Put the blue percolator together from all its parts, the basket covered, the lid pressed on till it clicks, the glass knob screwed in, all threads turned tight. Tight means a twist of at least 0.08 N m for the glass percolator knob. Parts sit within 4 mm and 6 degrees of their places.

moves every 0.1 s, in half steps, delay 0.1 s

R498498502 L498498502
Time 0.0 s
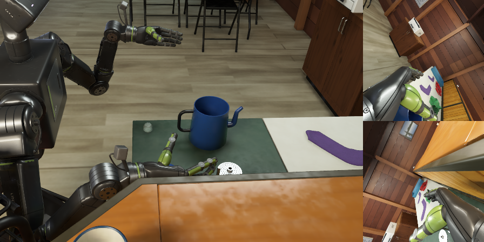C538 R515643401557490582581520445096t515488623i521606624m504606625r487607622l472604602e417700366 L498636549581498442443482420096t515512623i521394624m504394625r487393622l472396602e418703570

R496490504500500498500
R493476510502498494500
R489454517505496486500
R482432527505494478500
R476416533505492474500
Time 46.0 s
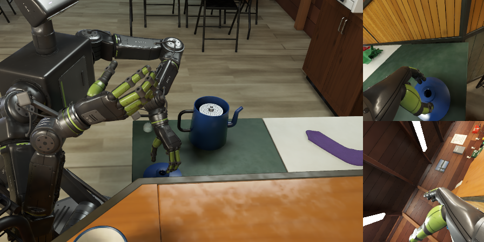C538 R478589402552453571569474433096t515488623i521606624m504606625r487607622l472604602e417691373 L495711457483597480424500564059t515490624i524417625m506416626r490460566l478461559e499654558

hold
L498502501505500496500
L497506499511500490500
L497512497518500486500
L498516494524500482500t500499500i500501500m500501499
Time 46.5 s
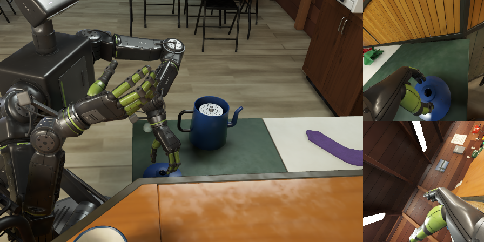C538 R478589402552453571569474433096t515488623i521606624m504606625r487607622l472604602e417691373 L495712457488598486423500564059t515490624i524417625m506416626r490460566l478461559e500654555

L498520494521500481500t500494500i500503500m500503499r500500499
L497524497516500484500t500499500i500501500m500501500r499500500
L498522501510500492500t500494500i500503500m500503500r500500499
L499518503i500505500m500505500r500500501
L499512503
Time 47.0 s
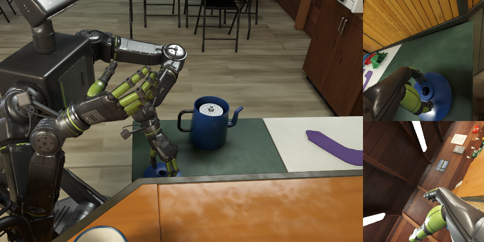C538 R478589401552453571569474433096t515488623i521606624m504606625r487607622l472604602e417691373 L495719456500600501423499564052t515486624i524419625m506419625r490460566l478461559e502655544

Lt500496500i500505500m500505500
L499500503t500496500i500505500m500505500
Lt500501500i500505500m500501500
Lt500497500i500501500r500500499
Lt501490498i499502499m500503499r500500497l501499498
Lt501484497i499504499m500506498
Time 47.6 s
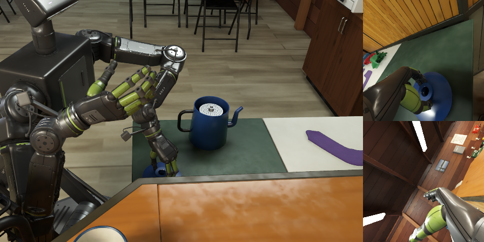C538 R478589402552453571569474433096t515488623i521606624m504606625r487607622l472604602e417691373 L495720456500600501423499564044t515484625i524425625m506424625r490460566l478461559e501656543

Li499506499r500500497l501500497
Li499508499m500508498r500500497l501500498
Lt501486498m500508499r500500497l500500498
Lr500500497l500500498
Lm500507499r500500497l500500498
L499496503e501492497
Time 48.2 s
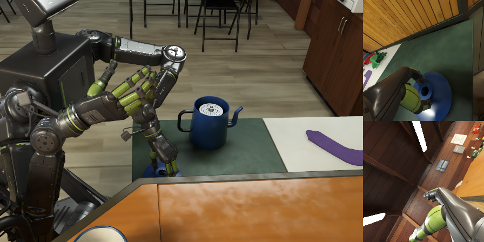C538 R478589402552453571569474433096t515488623i521606624m504606625r487607622l472604602e417691373 L495720456500600501423500564041t515482624i524425625m506425625r490460561l479460555e501656544

L499482503r500499497l500499498e502486499
L498464501497498499500e503480503
L501434502e504464505
L503408503498496501500r500499499l500499498e504446507
L504392507e504434511
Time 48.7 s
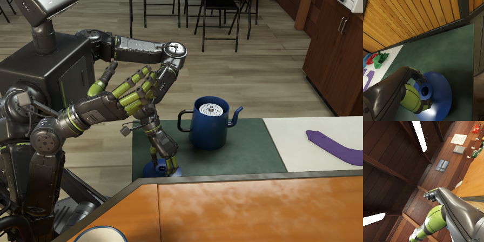C538 R478589402552453571569474433096t515488623i521606624m504606625r487607622l472604602e417691373 L495713456500600500423501563041t515481624i524425625m506425625r490459558l478460553e502651544

L509390514500496500500e498432513
L516392522500496500500t500486497i500507499r499499499e495434529
L523396532500496500500
L532404546500496500500
L542416558500496500500
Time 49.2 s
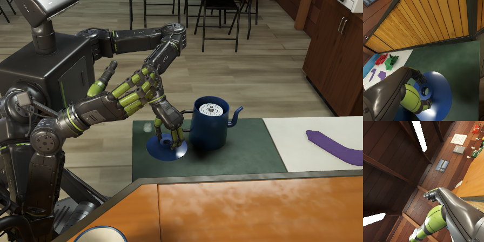C538 R478589402552453571569474433096t515488623i521606624m504606625r487607622l472604602e417691373 L499685460500600500420500561041t515481624i524425625m506425625r490458556l478459551e501634551

L552434569500496500500
L559450577500494500500
L561470585e468500582
L565484588500496500500e465506579
L565492590e464512571
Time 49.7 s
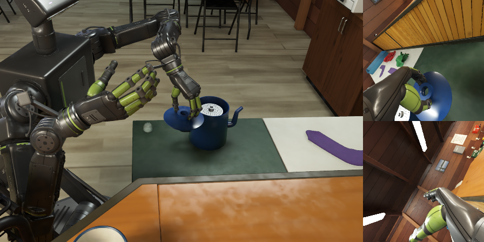C538 R478589402552453571569474433096t515488623i521606624m504606625r487607622l472604602e417691373 L513669479500600500418500557041t514481624i524425625m506425625r490458556l478459551e494629571

L565496588499496498500
L567498588499496498500
L564500586502496499500t502486498r500499499
L558504580502496499500
L550508568
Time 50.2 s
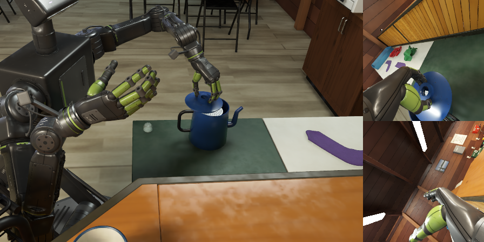C538 R478589402552453571569474433096t515488623i521606624m504606625r487607622l472604602e417691373 L532668503500600500416500555041t514481624i524425625m506425625r490458556l478459551e485634587

L531512544499498498500
L513514521
L502508508
hold
L497498499
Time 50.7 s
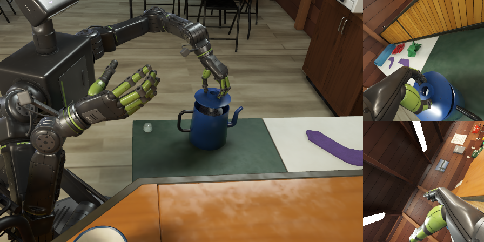C538 R478589402552453571569474433096t515488623i521606624m504606625r487607622l472604602e417691373 L539672513500600500415500553041t515481624i524425625m506425625r490457556l478459551e481637592

hold
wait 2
L497496499
L497496497
hold
hold
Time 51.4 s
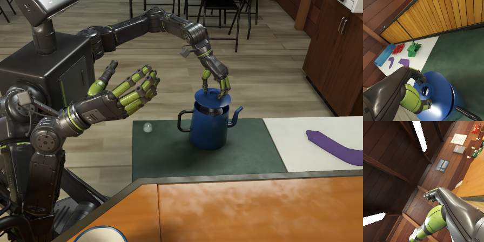C538 R478589402552453571569474433096t515488623i521606624m504606625r487607622l472604602e417691373 L539672513500600500415500553041t515481624i524425625m506425625r490457556l478459551e481637592

hold
L498506501
L498516501
L499526503
L499530503e496504506
L498526501
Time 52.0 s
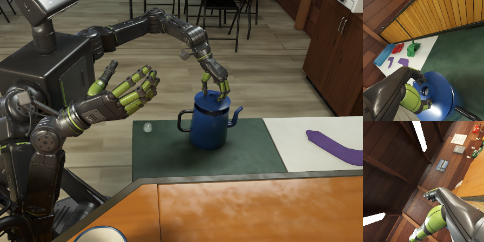C538 R478589402552453571569474433096t515488623i521606624m504606625r487607622l472604602e417691373 L539675512500600500415500553041t515481624i524425625m506425625r490457556l478459551e481638592

L498518501
L496516501
L496514501
L498514501
L498522501
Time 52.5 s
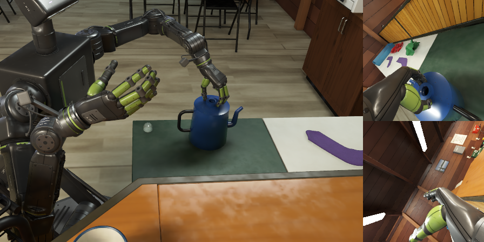C538 R478589402552453571569474433096t515488623i521606624m504606625r487607622l472604602e417691373 L540681513501600499415501553041t515481624i524425625m506425625r490457556l478459551e481639593

L498526501
L499526503
L497528503
hold
hold
L498512501
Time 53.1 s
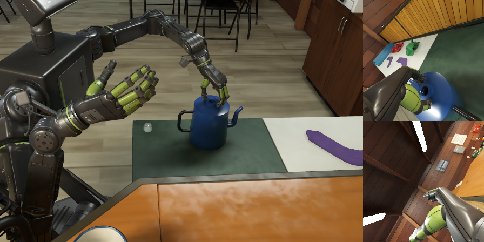C538 R478589402552453571569474433096t515488623i521606624m504606625r487607622l472604602e417691373 L540681512501600499415501553041t515482624i524425625m506425625r490457556l478459551e481639593

L498498501501500504500t501489498i499505499m500505499
L497494499t500496500i500502500m500502500
L497490499t500501500i500499500m500499500
L496478499t500503500i500497500m500496500
L496464501498502501500t500500499i500499500m500499500
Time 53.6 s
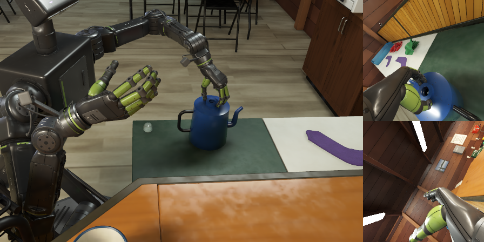C538 R479589402552453571569474433096t515488623i521606624m504606625r487607622l472604602e417691373 L540680512499600500415499553044t515483624i524424625m506424625r490457556l478459551e481639592

L490452503490510508500t500501500i500498500m500499500r500500501
L483448506481520513500r500501502l501502503
L471462509478524516500r500502506l501502505
L464482512476522518500r500501504l500501504
L458496512477522520500r500503504l500500506
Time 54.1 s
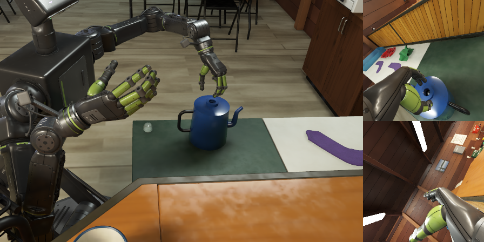C538 R478589402552453571569474433096t515488623i521606624m504606625r487607622l472604602e417691373 L534670513488599488424499565047t515485624i524422625m506422625r490459560l479461554e479638595

L458500512477524520500r500502504
L457504510480524521500
L455506510480524523500
L454506509482524523500r500499501
L454504509483522525500r500499501
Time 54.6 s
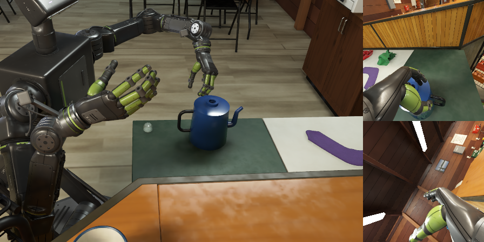C538 R478589402552453571569474433096t515488623i521606624m504606625r487607622l472604602e417691373 L522671515464590474441500581047t515485624i524422625m506422625r490461564l478460559e473642600

L454506509485522526500r500499501e499506503
L454506507485524526500e500506500
L456504506487524523500r500500501
L455506504490524520500
L455506504494524515500
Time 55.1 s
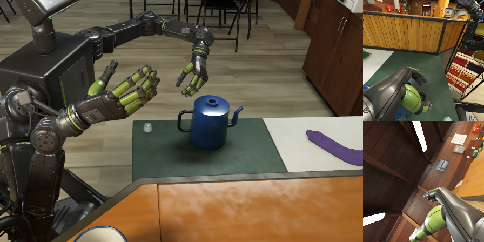C538 R478589402552453571569474433096t515488623i521606624m504606625r487607622l472604602e417691373 L509672518440575474460500592047t515485624i524422625m506422625r490460566l478460559e472645601

L455508504497524509500
L455508504500524506500
L457508504501524502500
L461512502500524500500
L461514502500524500500
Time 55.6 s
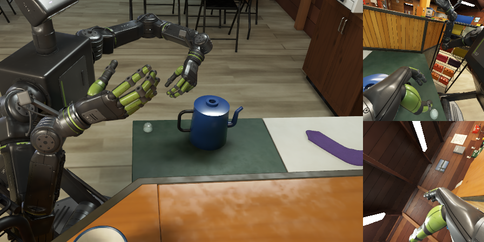C538 R478589402552453571569474433096t515488623i521606624m504606625r487607622l472604602e417691373 L497674519431571487482500598047t515485624i524422625m506422625r490460566l478460559e473647600

L463514502499524498500
L465516501501524496500
L465516503501524489500
L465520503501524483500
L461528502499524477500
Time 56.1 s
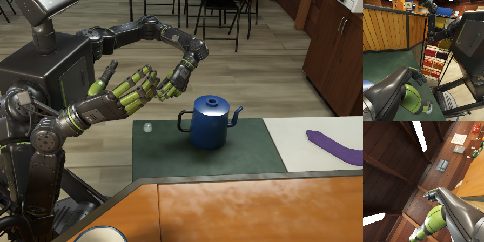C538 R478589402552453571569474433096t515488623i521606624m504606625r487607622l472604602e417691373 L488679521433575503504500600047t515485624i524422625m506422625r490460566l478460559e474648599

L455542504498524473500e487496511
L455562504495522472500
L458580505495522472500
L468590504493524473500
L480584502491524471500
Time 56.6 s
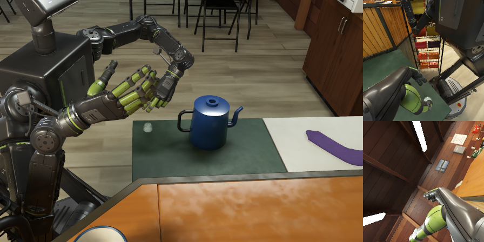C538 R478589402552453571569474433096t515488623i521606624m504606625r487607622l472604602e417691373 L478696522455589513526499597047t515485624i524422625m506422625r490460566l478460559e470650602

L488564502491524471500
L492540502491522473500
L494518502494514483500
hold
hold
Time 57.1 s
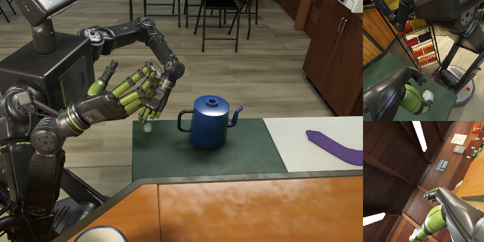C538 R478589402552453571569474433096t515488623i521606624m504606625r487607622l472604602e417691373 L477710522477596512543499590047t515485624i524422625m506422625r490460566l478460559e468653603

L500498500
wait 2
L498502501496500495500
L498506501494500487500
L498512501489500480500
L498516501487500475500t500499500i499500500
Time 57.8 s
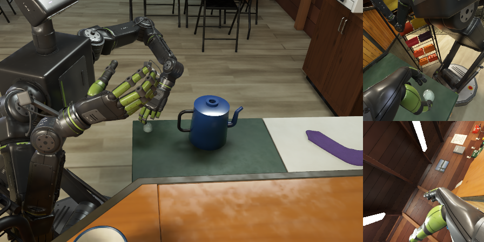C538 R478589402552453571569474433096t515488623i521606624m504606625r487607622l472604602e417691373 L477710522481598510543499590047t515485624i524422625m506422625r490460566l478460559e467652604

L499518503487498475500t501494500i499503500m500502500r500500499
L499520503489498478500t500499500i499500500m501500500r500499500
L498530501494500487500t500494500i500503500m500503500r500500499
L500534500t500501500i501500500m500501500r500500501
L500530500
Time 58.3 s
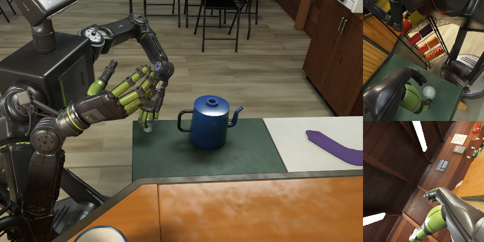C538 R478589402552453571569474433096t515488623i521606624m504606625r487607622l472604602e417691373 L478717522500600500542500591043t515481624i523424625m507423625r490460566l478460559e460651608

L500520500t500496500i500505500m500505500
L498510501t500495500i500505500
Li500505500m500505500
Lt500499500i500505500m500505500
Li499500500m500501500
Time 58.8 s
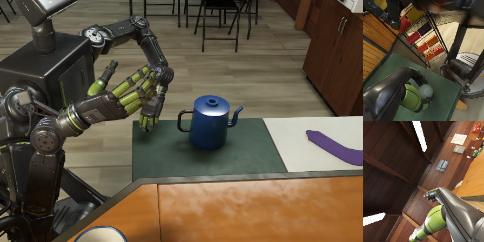C538 R478589402552453571569474433096t515488623i521606624m504606625r487607622l472604602e417691373 L478722522500600500542501591034t515478625i524429625m506429625r490460566l478460559e461653608

Lt500493499i499502500m500502499r500500499
Lt501487497i499503499m500504498r500500497l501500498
Lt501484496i500506498m500506498
Lt501486497i500507498r500500497l501500497
Li499508499m500508498r500500497
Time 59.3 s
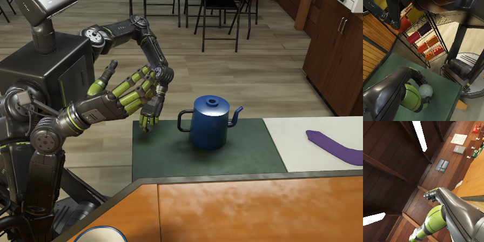C538 R478589402552453571569474433096t515488623i521606624m504606625r487607622l472604602e417691373 L478722522500600500542500591031t515476624i524429625m506429625r490460564l479460557e461653608

Li499508499r500500497l500500498
Lt501486497r500500497l500500498
Lr500500497l500500498
L499496498
L499484498499496498500r500499497l500499498
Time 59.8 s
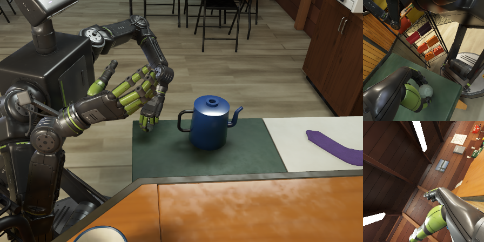C538 R478589402552453571569474433096t515488623i521606624m504606625r487607622l472604602e417691373 L478722522500600500542500591031t515476624i524430625m506430625r490460560l479460554e461653608

L498466501501488497500
L498438501500478500500
L499416498500472500500r500499499l500499498
L504406499500468500500
L508406498500464500500
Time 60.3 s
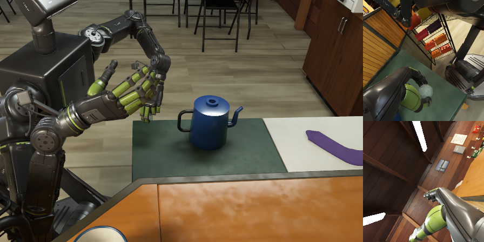C538 R478589402552453571569474433096t515488623i521606624m504606625r487607622l472604602e417691373 L478707522501600500526500597031t515476624i524430625m506430625r490459557l478459551e456648610

L513410496498462501500r499499499
L518416496498464501500
L522426497501464502500
L528432495501464502500
L537434492500464500500
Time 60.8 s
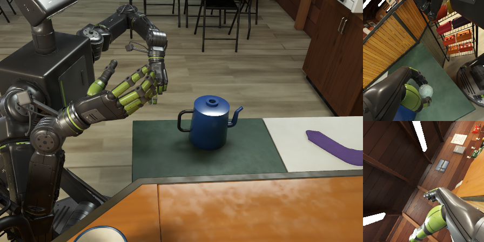C538 R478589402552453571569474433096t515488623i521606624m504606625r487607622l472604602e417691373 L483685521500600500491500600031t515476624i524430625m506430625r490458556l478458551e450643613

L549436490500464500500
Re500502500 L562444490500464500500e544494481
L572454489500464500500
L584468485500462500500
L592482485500462500500
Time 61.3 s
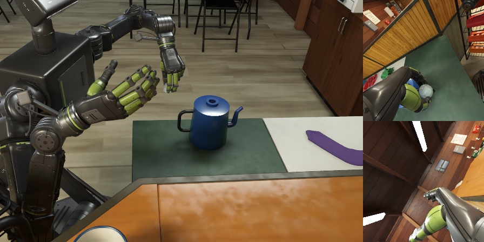C538 R478589402552453571569474433096t515488623i521606624m504606625r487607622l472604602e417691373 L500671519500600500458500591031t515476624i524430625m506430625r490458556l478458551e460642609

L598492485500464500500
L601498486500464500500
L601500486502464499500e553498455
L596502485502466499500e549492457
L580506488501470497500e540496462
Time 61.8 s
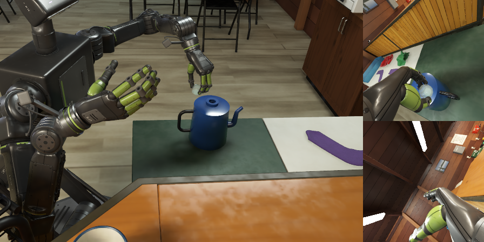C538 R479589402552453571569474433096t515488623i521606624m504606625r487607622l472604602e417691373 L527669514499600500430499571031t515476624i524430625m506430625r490458556l478458551e475642598

L562510490501476497500
L536514495499486498500
L516516499499490498500
L504512501502466499500
L498504501502438499500
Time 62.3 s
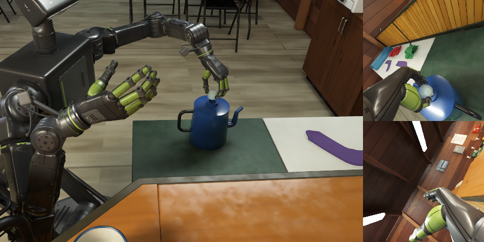C538 R478589402552453571569474433096t515488623i521606624m504606625r487607622l472604602e417691373 L539672513500600500417499556031t515476624i524430625m506430625r490458556l478458551e482642591

L497498499500424500500
L497496499500426500500
L497498499500452500500
hold
hold
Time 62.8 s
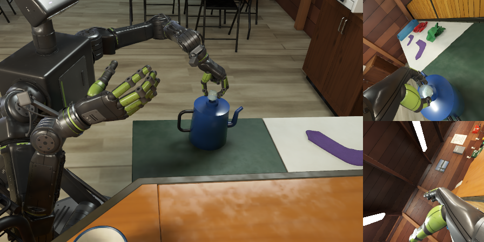C538 R478589402552453571569474433096t515488623i521606624m504606625r487607622l472604602e417691373 L539673512500600500400500504031t515476624i524430625m506430625r490458556l478458551e488641585

hold
hold
L500500500
L500506500
L500510500
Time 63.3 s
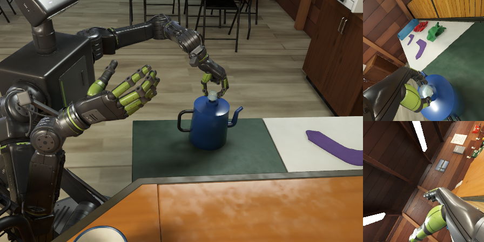C538 R478589402552453571569474433096t515488623i521606624m504606625r487607622l472604602e417691373 L539673512500600500400500504031t515476624i524430625m506430625r490458556l478458551e488641584

L498510501
L498508501499500498500
L498504501499506498500
L498502501500540500500
L498500501500578500500e471502541
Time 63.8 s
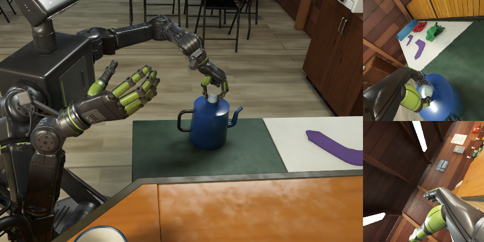C538 R478589402552453571569474433096t515488623i521606624m504606625r487607622l472604602e417691373 L539676512500600500400500510031t515476624i524430625m506429625r490458556l478458551e487643585

L499498503499594498500
L499498503499596498500
L500498500499594498500
L500498500497594499500
L500498500497594499500
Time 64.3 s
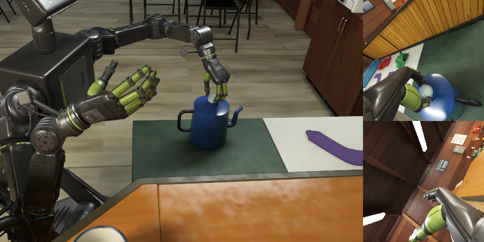C538 R478589402552453571569474433096t515488623i521606624m504606625r487607622l472604602e417691373 L539676512500600501443499582031t516476624i524431625m506430625r490458556l478458551e482644592

L499500498499596498500
L497500499499598498500
L497500499500600500500e547500430
L497500497500600500500
L497500497502600499500
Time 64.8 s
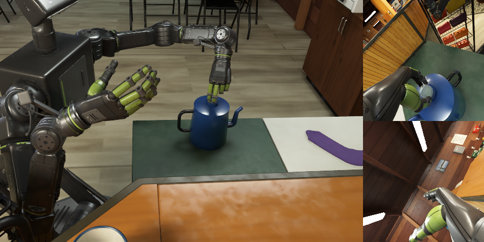C538 R478589402552453571569474433096t515488623i521606624m504606625r487607622l472604602e417691373 L540676513500600499529500596031t516476624i524431625m506430625r490458556l478458551e491647580

L495500497502598499500
Re500502500 L494502496502598499500e533466407
L494502496502584499500e521442424
L494500496502564499500e510434442
L496500499502554499500e503432446
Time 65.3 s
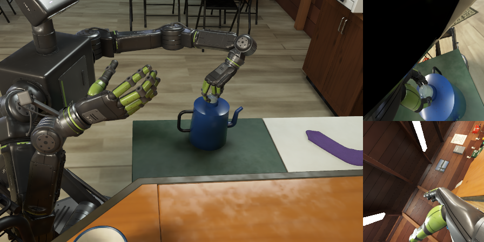C538 R478589402552453571569474433096t515488623i521606624m504606625r487607622l472604602e417691373 L540676512500600499590500543031t517477624i524431625m506431625r490458556l478458551e500639557

L496500499502552499500t498485496m500506498r500499500e500432441
L496500499502552499500e495434434
L496500501502554499500e494446430
L496498501502556499500e491458434
L496498501502548499500t499492499i499503499m500503499e494472449
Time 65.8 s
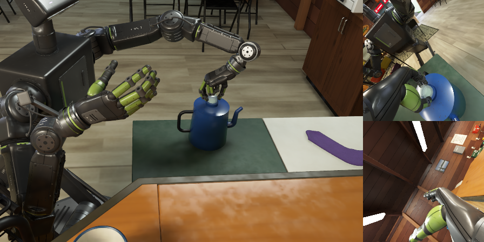C538 R478589402552453571569474433096t515488623i521606624m504606625r487607622l472604602e417691373 L539676512500600499600500496031t516477624i524431625m506430625r490457556l478458551e500622543

L496498499502532499500t500499500i500501500m500501500
L496498501502518499500t500502500i500498500m500498500
Lt500504500i500496500m500496500
L496498501503484501500t499508500i500491500m500492500r500501502l500501501
L496500501503442501500t499507500m500493500r500503503l500501504e507522535
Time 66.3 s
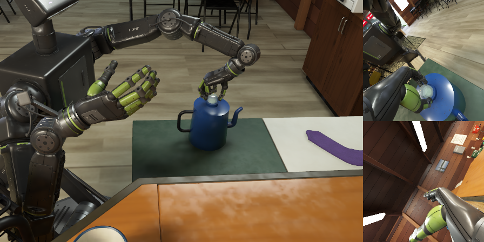C538 R478589402552453571569474433096t515488623i521606624m504606625r487607622l472604602e417691373 L539676512500600499597500477038t517480624i524428625m506427625r490457556l478458551e499618536

L497500505501412502500t499504500i499495500r500502506l501502506e507532572
L498500507499400503500i499499500m500499500r500501504e500534597
L498498507500398500500r500500503l500500502e489528609
L497496505500400500500t499499500r500500502l500500502e477520611
L497496503498400501500r500500502l501501502e468518609
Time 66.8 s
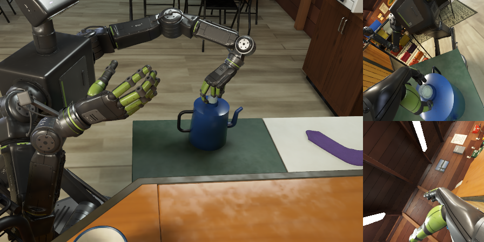C538 R478589402552453571569474433096t515488623i521606624m504606625r487607622l472604602e417691373 L539677512500600500583500556049t516485624i523421625m506422625r490460562l478460556e498624556

L498494501498400501500r500500502l501501503
L498494501500400500500r500500502
L498496501500400500500r500500502
L498498501497404499500e448478567
L498498501497408499500
